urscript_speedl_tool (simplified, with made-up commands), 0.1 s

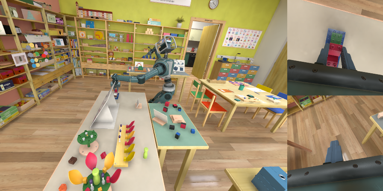R 47 287 2129, -76 64 9, 12 1 99, 0. L -290 616 1367, -3 93 38, 100 0 7, 30. Base. Camera 695, 4 44 90, 100 -9 0

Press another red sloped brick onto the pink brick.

right: speedl(in_tool([0.000, 0.000, 0.000, 0.00, 0.00, 0.00]), a=5)
right: rq_move(255)
left: speedl(in_tool([-0.004, -0.002, 0.002, 0.00, 0.00, 0.00]), a=5)
left: rq_move(255)
set_base([0.000, 0.000, 0.00])
